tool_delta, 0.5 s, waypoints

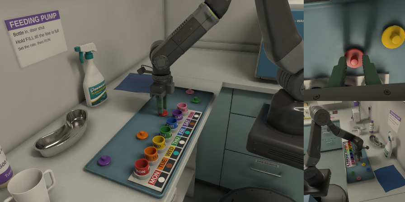R 20 458 754, 0 100 0, 44 0 90, 27. Camera 1371, -2 49 87, 100 5 0

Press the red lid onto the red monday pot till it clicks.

R499500507500500500484
